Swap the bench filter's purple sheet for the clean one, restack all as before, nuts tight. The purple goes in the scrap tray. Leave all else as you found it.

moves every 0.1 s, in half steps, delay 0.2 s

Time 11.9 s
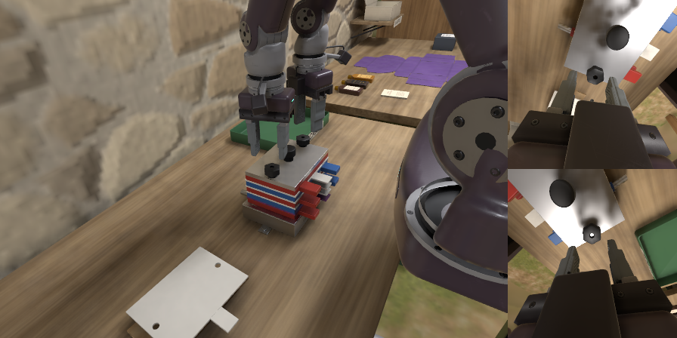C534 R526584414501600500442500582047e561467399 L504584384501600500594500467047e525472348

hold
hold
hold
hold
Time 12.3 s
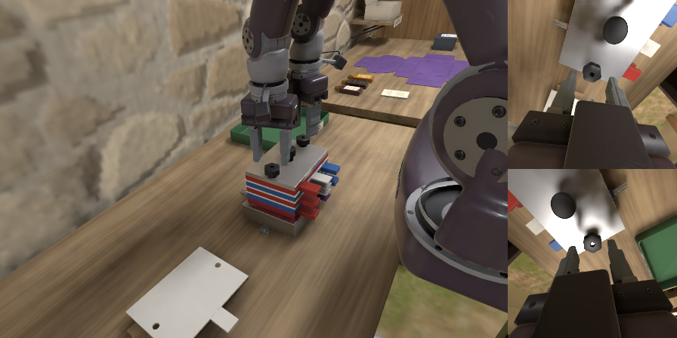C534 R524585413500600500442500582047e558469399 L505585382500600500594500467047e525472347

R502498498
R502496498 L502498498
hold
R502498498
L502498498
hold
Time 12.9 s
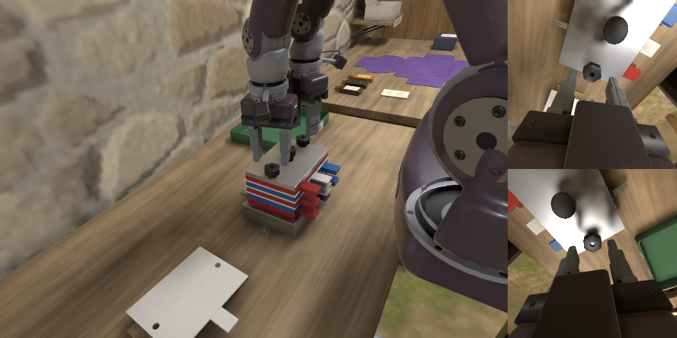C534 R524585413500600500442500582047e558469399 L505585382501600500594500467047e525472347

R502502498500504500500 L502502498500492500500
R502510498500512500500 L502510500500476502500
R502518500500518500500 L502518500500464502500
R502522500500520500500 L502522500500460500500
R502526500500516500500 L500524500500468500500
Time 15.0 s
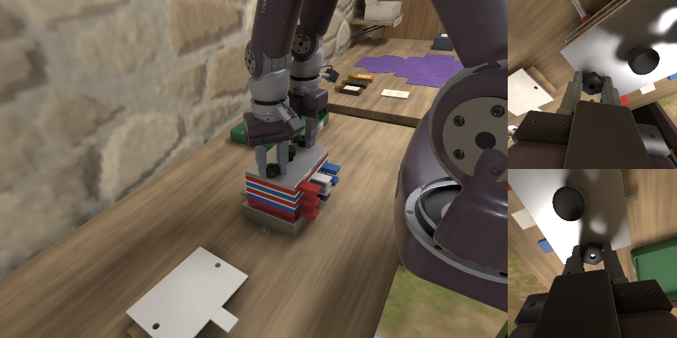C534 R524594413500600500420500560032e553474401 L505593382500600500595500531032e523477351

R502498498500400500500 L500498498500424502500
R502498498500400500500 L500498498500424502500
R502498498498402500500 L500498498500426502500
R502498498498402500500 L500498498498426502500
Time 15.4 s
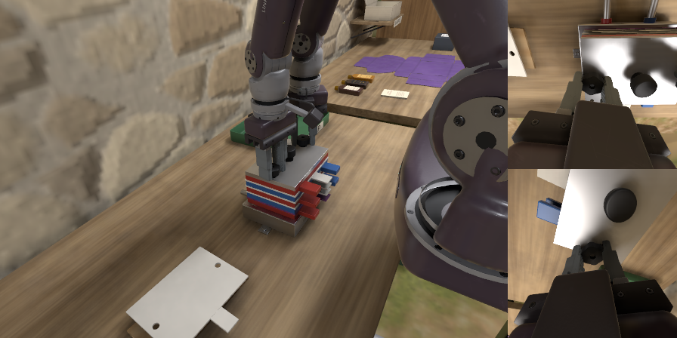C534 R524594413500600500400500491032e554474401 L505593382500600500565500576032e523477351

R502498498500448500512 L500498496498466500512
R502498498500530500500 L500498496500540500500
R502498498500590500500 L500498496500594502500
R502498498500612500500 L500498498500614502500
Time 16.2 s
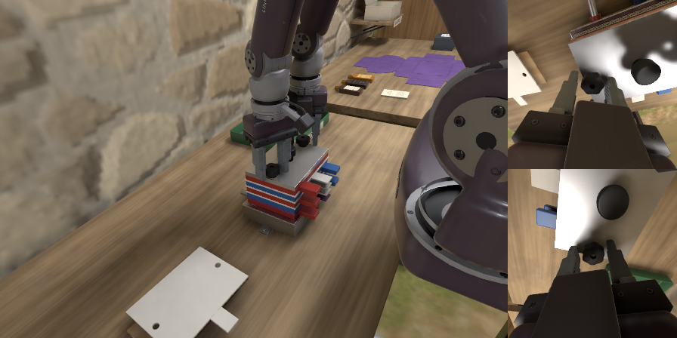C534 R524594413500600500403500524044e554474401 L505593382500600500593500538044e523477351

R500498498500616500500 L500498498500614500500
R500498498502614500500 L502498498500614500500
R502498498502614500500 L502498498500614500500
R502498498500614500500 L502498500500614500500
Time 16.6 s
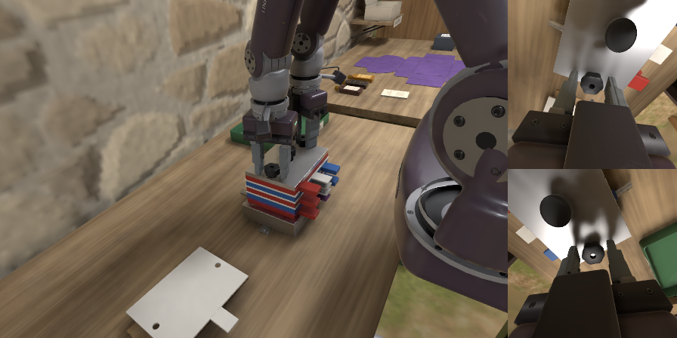C534 R524594413500600500453500588044e554474401 L505593382500600500590500457044e523477351

R502498500500614500500 L502498500500614500500
R500500500500614500500 L502500498500614500500
R500500498500614500500 L500498498502614498500
R502498498500614500500 L500498498502614498500
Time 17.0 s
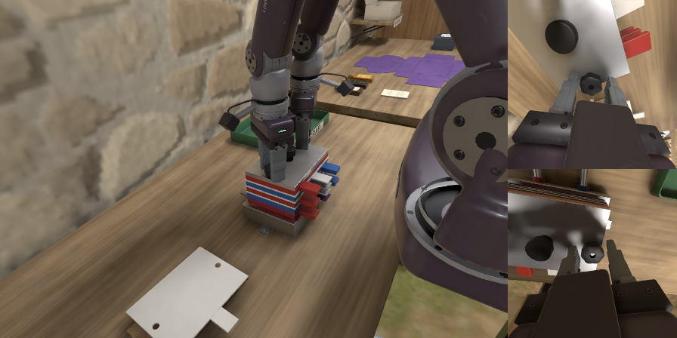C534 R524594413500600500533500594044e554474401 L505593382500600500528500404044e523477351

R502498498500562500460 L502498498500562500460
R502498498500474500460 L502498498500474502460
R502498498500410500460 L502498496498410500468
R502496498500388500490 L502498496500388500500
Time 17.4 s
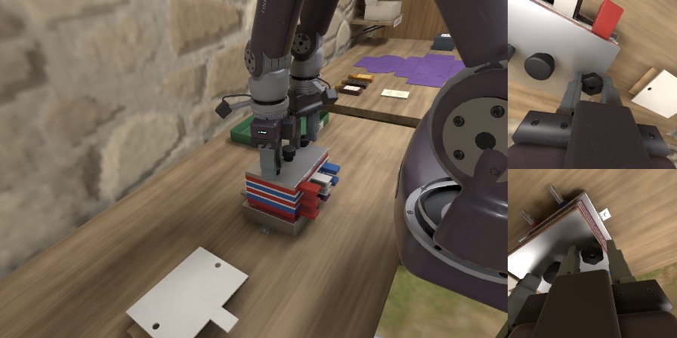C534 R524594413500600500579500562033e554475401 L505593383500600500472500404032e523477351

R502496498500384500490 L502498496500384500500
R502496498500386500490 L502498496498384500500
R502496498498386500500 L502498496498386500500
R502496498498386500500 L502498496498386500500
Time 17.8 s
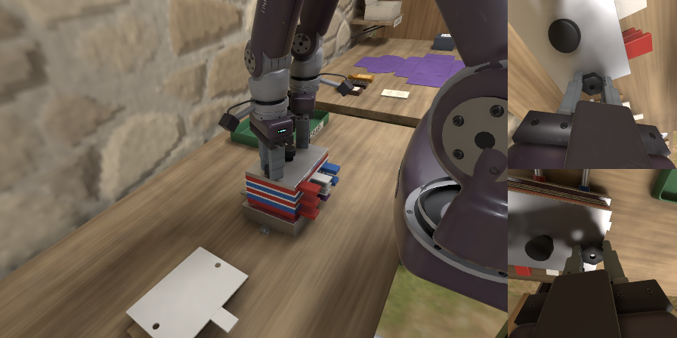C534 R524594413500600500510500599032e554475400 L505593383500600500550500413032e523477351

R502496498498386500500 L502498496498386500500
R502496498498386500500 L502498496498386500500
R502496498498386500500 L502498496498388500500
R502496498498386500500e492498505 L502498496498386500500e498502500
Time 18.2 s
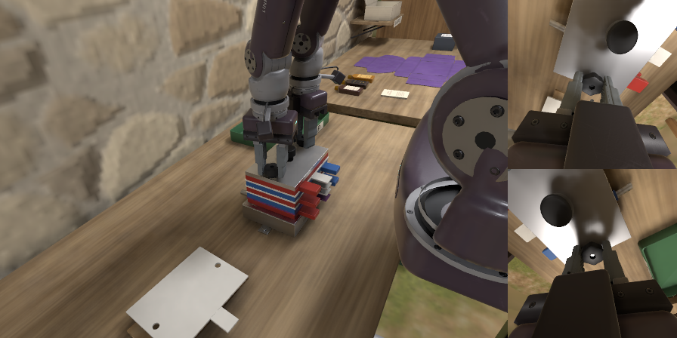C534 R524594413500600500433500574032e554475400 L505593383500600501598500479032e523477351

R502496498498386500500 L502498496498386500500
R502496498500386500500 L502498496498384500500
R502496498500386500500 L502498496498386500500
R502496498500386500500 L502498496498386500500
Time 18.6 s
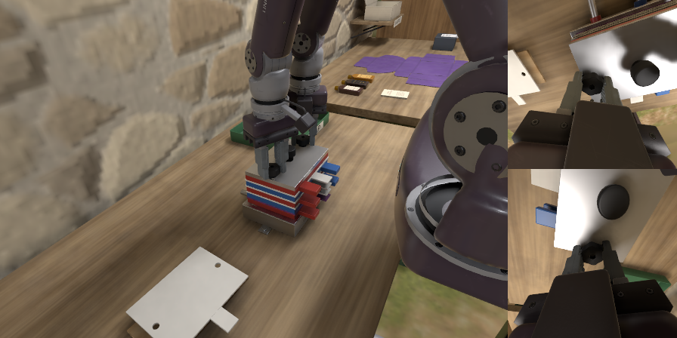C534 R524594413499600500400499500032e553474401 L505593383500600501581500558032e523477351

R502496498500436500512 L502498496498436500512
R502496498500524500500 L502498496498524500500
R502498498500590500500 L502498498500590500500
R502500498500612498500 L502500498500612500500
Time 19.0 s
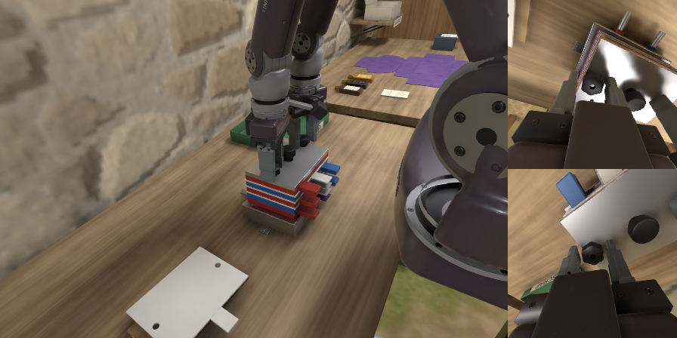C534 R524593413500600500415500447044e554474401 L505593382500600500537500593044e523477350

R502500498500614498500 L500500498500614500500
R502498500502614500500 L500498500500614500500
R502498500502614500500 L502498498500614500500
R502498498502614500500 L502498498500614500500
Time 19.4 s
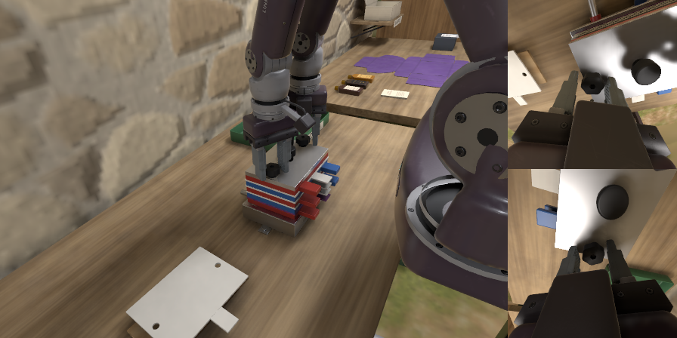C534 R524594413500600500403500524044e553474401 L505593382500600500592500538044e523477350

R500498498500614500500 L502498498500614500500
R500498498500614500500 L500498500500614500500
R502498498500614500500 L502498500500614500500
R502498498502614500500 L502498498500614500500
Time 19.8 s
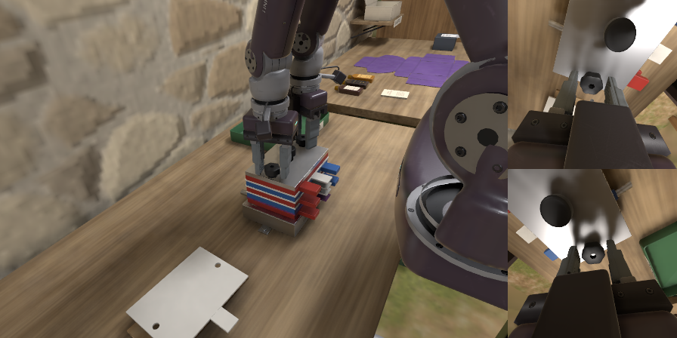C534 R524593413500600500452500588044e554474401 L505593382500600500590500457044e523477350

R502498500502614500500 L502498498500614500500
R500498498500612500500 L500498498500614500500
R500498498500614500500 L500498498500614500500
R502498498500614500500 L502498498500614498500
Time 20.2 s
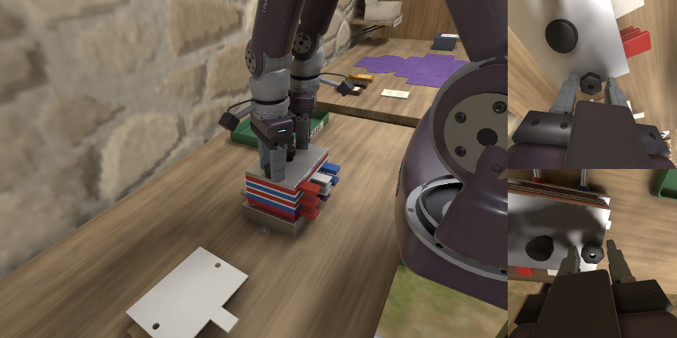C534 R524593413500600500533500594044e554474401 L505593382500600500528500404044e523477350

R502498498500590500500 L502498500500590498500
R502498500500546500500 L502500500502544500500
hold
R502500498 L502498498500500500500
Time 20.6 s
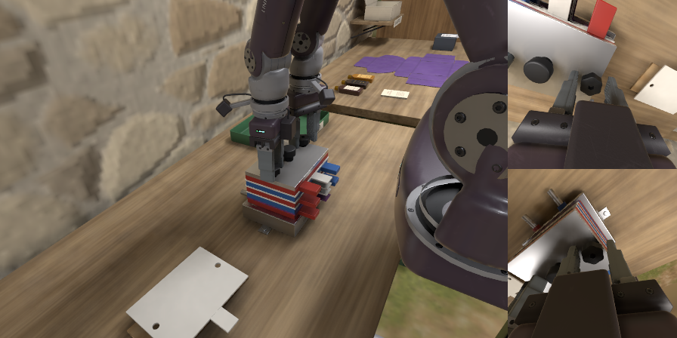C534 R524593413500600500586500550044e554474401 L505593382500600499459500409044e523477350

L500498498500500500500
hold
hold
R502498500500452500460 L502498498500454500460
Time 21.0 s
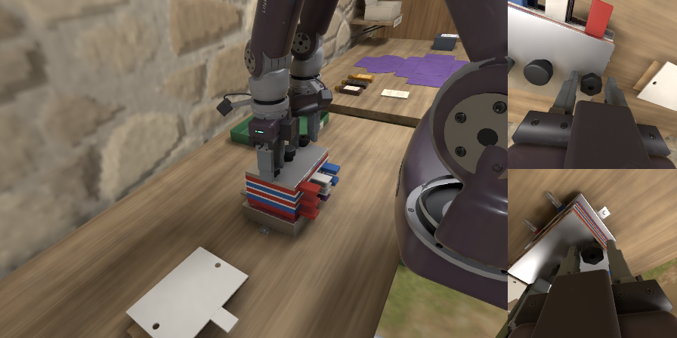C534 R524594413500600500587500549044e554474401 L505593382500600500458500409044e523477350

R502498500500406500460 L502498498500406500460
R502498498500388500465 L502498500500388502461
R502498498500386500500 L502498496498386500500
R502498498500386500500 L502498496498384500500
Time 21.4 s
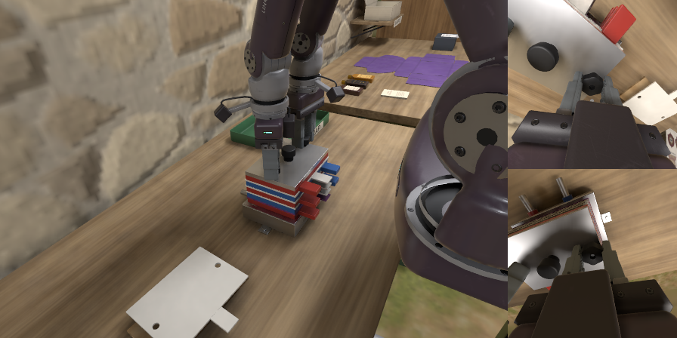C534 R524594413500600500559500581032e554474401 L505593383500600501499501400032e523477350

R502498498498386500500 L502498496498386500500
R502498498498384500500 L502498496498386500500
R502498498498386500500 L502498496498386500500
R502498498498386500500 L502498496498386500500
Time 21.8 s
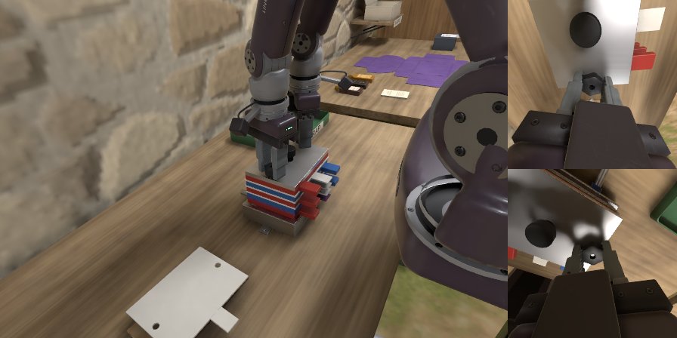C534 R524594413500600500479500598032e554474400 L505593383500600501574500432032e523477350

R502498498498386500500 L502498496498386500500
R502498498498386500500 L502498496498386500500
R502498498498386500500 L502498496498386500500
R502498498498388500500 L502498496498386500500
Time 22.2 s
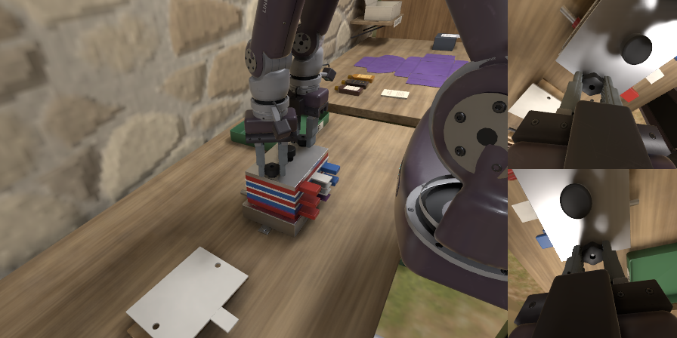C534 R524593413500600500413499550031e554474400 L505593383500600501600500510032e524477350

R502498498500386500500 L502498496498386500500
R502498498500386500500 L502498496500386500500
R502498498500402500513 L502498496500402500512
R502498498500478500500 L502498496500478500500
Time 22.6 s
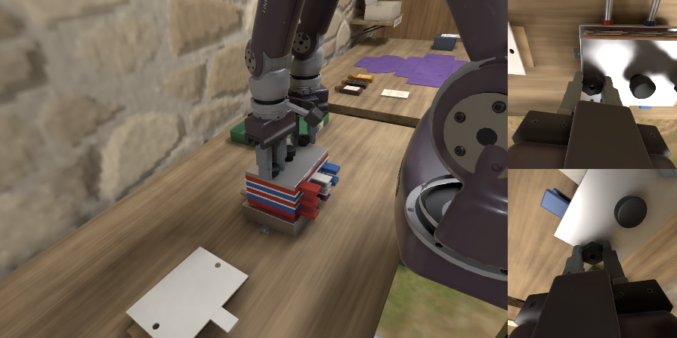C534 R524593413500600500405500470031e554474401 L505593383500600500560500580032e524477350

R502498498500562500500 L502498498500562500500
R502498500500606500500 L500498498500606500500
R502498500502614500500 L500498500500616500500
R502498498502614498500 L502498500500616500500
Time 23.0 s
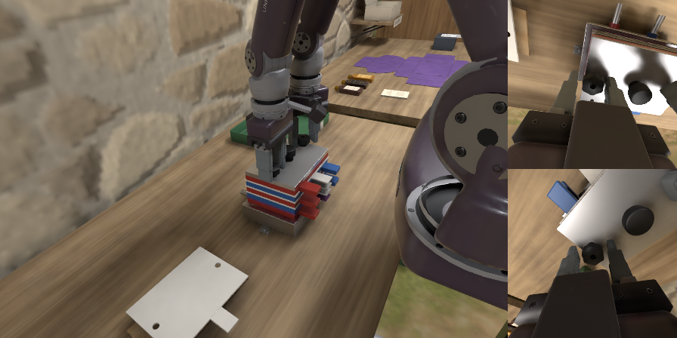C534 R524593413500600500404500471044e554474401 L505593382500600500561500579044e524477350

R502498498500614498500 L502498498500614500500
R500498498500614500500 L502498498500614500500
R500498498502614500500 L502498498500612500500
R502498498502614500500 L502498500500614500500
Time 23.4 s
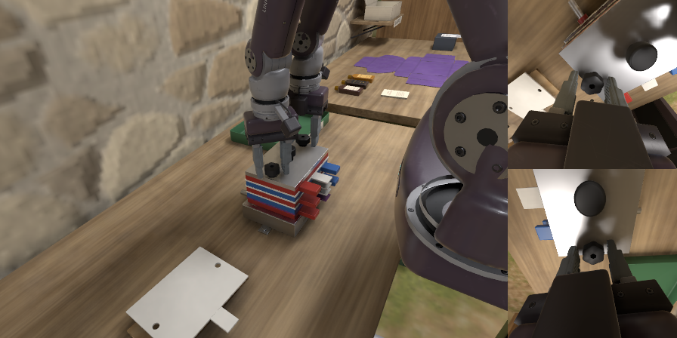C534 R524593413500600500415500552044e554474400 L505593382500600500600500507044e524477350

R502498498500614500500 L500498498500614500500
R502498500500614500500 L500498498500614498500
R502498500500614500500 L502498498502614498500
R502500498502614500500 L502500500502614500500
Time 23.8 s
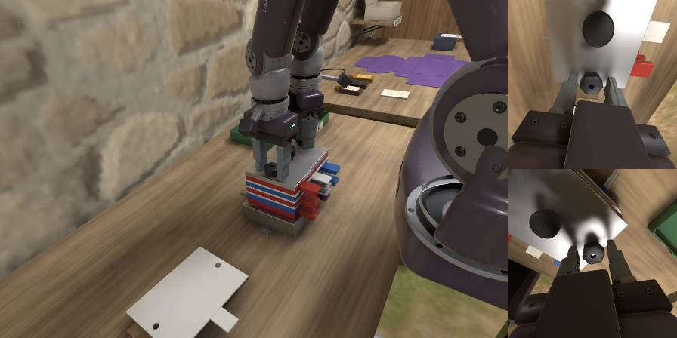C534 R524593413500600500482500598044e554474400 L505593382500600500572500431044e524477350

R502500498502614500500 L502498498502614500500
R500498498500614500500 L500498498500614500500
R500498498500600500460 L500498498500600500460
R502498498500522500460 L502498500500522500460
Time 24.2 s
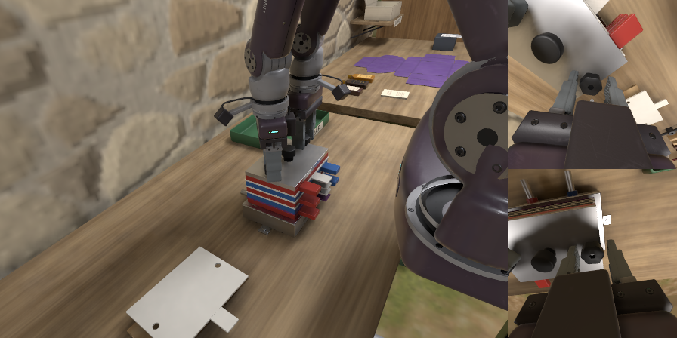C534 R524593413500600500560500580044e554474400 L505593382500600500498500400044e524477350

R502498498500436500467 L502498500500436500460
R502498498500394500500 L502498498500394502500
R502498498498386500500 L502498498500388502500
R502498498498386500500 L502498498500386500500
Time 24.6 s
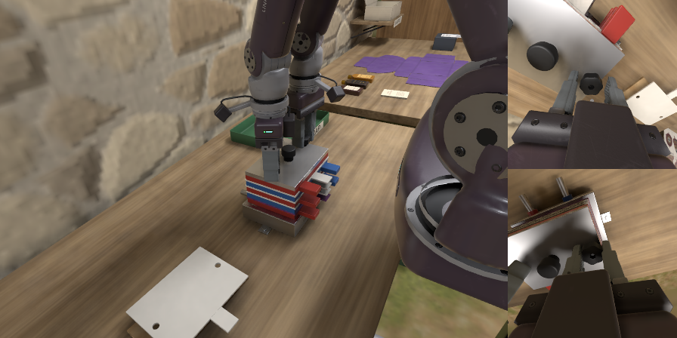C534 R524593413500600500559500581031e554474400 L505593382500600500500500400044e524477350

R502498498498386500500 L502498496500386500468
R502498498498386500500 L502498496498386500500
R502498498498386500500 L502498496498386500500
R502498498498386500500 L502498496500386500500
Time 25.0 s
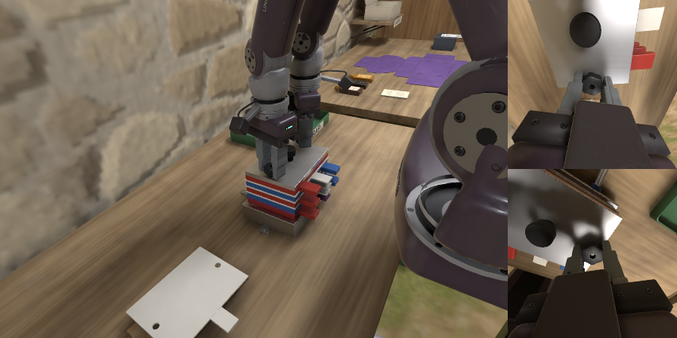C534 R524593413500600501480499598031e555474400 L505593383500600500574500432031e524477350

R502498498498386500500 L502498496500386500500
R502498498498386500500 L502498496498386500500
R502498498498386498500 L502498496498386500500
R502498498498386498500 L502498496500386500500
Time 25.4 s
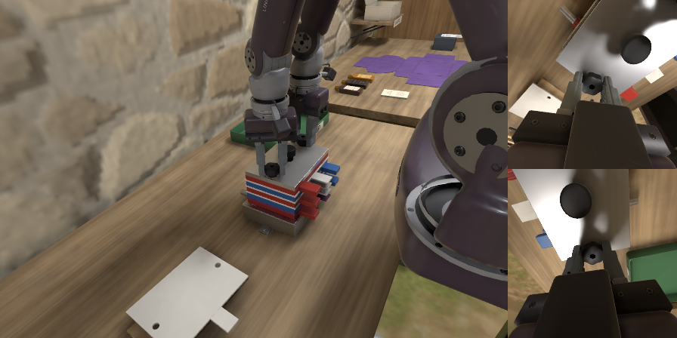C534 R524593413499600501414499550031e555474400 L505593383500600500600500509031e524477350

R502498498498386498500 L502498496500386500500
R502498498498386498500 L502498496498386500500
R504498498498400498513 L502498496498400500513
R504498498500478498500 L502498496500478500500
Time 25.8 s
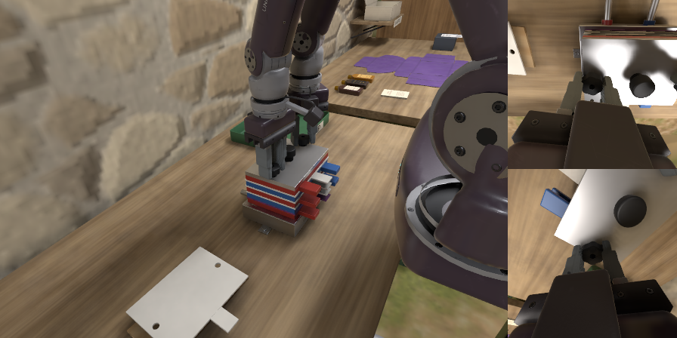C534 R524593413499600500405499470031e555474400 L505593383500600500560500580031e524477350

R502498498500562500500 L502498496500562500500
R500498498500606500500 L502500498500606500500
R502498498500614500500 L502500498500614500500
R502498498500614498500 L500498498500614500500
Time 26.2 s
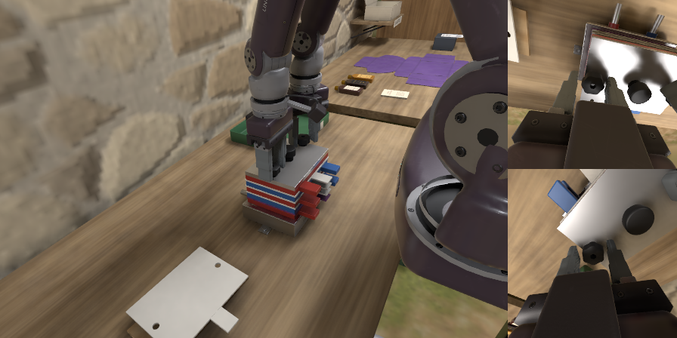C534 R524593413499600500404499472044e555474400 L505592382500600500561500579044e524477349

R502498498500614498500 L500498498500614500500
R500498498502614500500 L502498500500614500500
R500498500502614500500 L502500498500614500500
R502498498500614500500e492498503 L502498498500614500500e500502498
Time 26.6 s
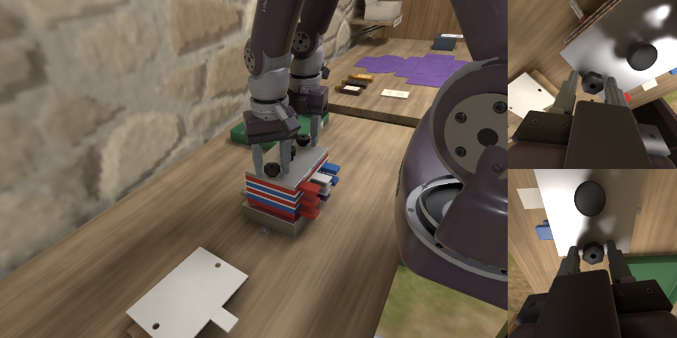C534 R524593413500600500415500552044e555474400 L505593382500600500600500507044e524477349

R502498498500614500500 L502498498500614500500
R502500498502614500500 L502498500502614500500
R502500500502614500500 L502500498502614500500
R502498500500614500500 L500498498500614500500
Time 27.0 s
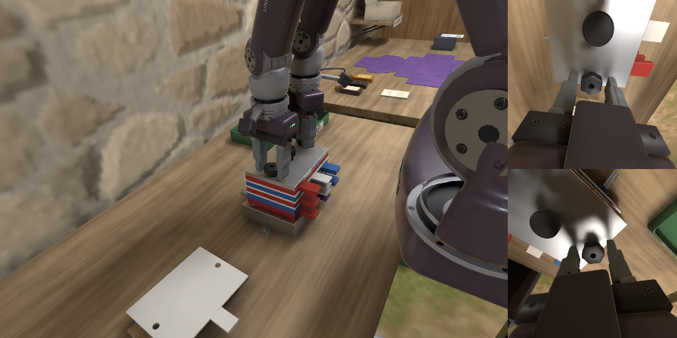C534 R524593413500600500482500598044e554474401 L505593382500600500572500431044e524477349

R500498498500614500500 L500498498500614500500
R500498498500614500500 L502498500500614500500
R502498498500598500460 L502498498500598500460
R502498498500520500460 L502498498500520500460
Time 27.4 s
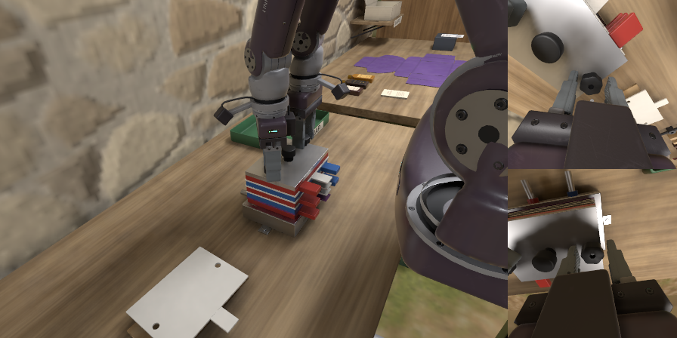C534 R524593413500600500561500579044e554474401 L505593382500600500497500400044e524478349

R502498498500438500468 L502498498500438500464
R502498498500394500500 L502498496500394500500
R502498498500386500500 L502498496500384500500
R502498498500384500500 L502498496500382500500
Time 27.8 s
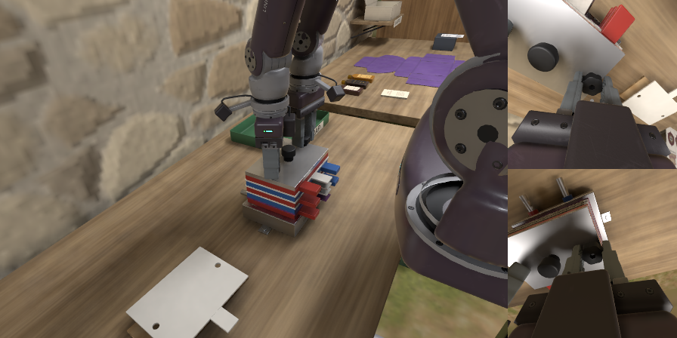C534 R524593413500600500559500580032e554474400 L505593383500600500498500400031e524478349

R502498498498386500500 L502498496500382500500
R502498498498386500500 L502498496500382500500
R502498498498386500500e502502502 L502498496498384500500e497496506
R502498498498386500500 L502498496498384500500
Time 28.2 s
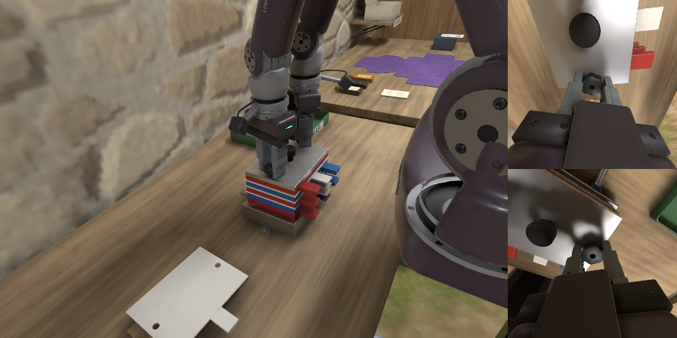C534 R524593413500600500480500598032e554474400 L505593383500600500573500432031e524478349

R502498498498386500500 L502498496498382500500
R502498498498384500500 L502498496498382500500
R502498498500386500500 L502498496498386500500
R502498498500386500500 L502498496498386500500
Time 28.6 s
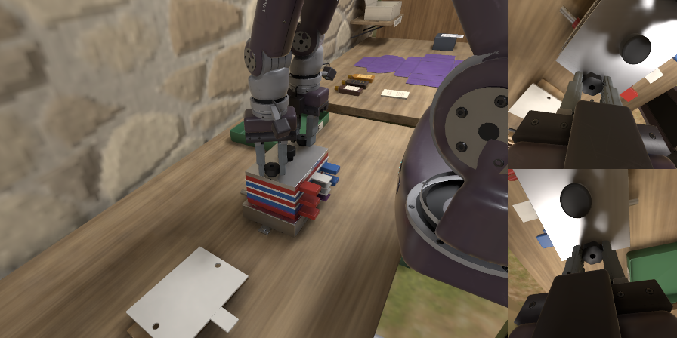C534 R524593413500600500414500550032e555474400 L505592383500600501600500510031e524477350

R502498498500386500500 L502498496498386500500
R502498498500386500500 L502498496498388500500
R502498498500394500500 L502498496498394500500
R502498498500432500500 L502498496498432500500
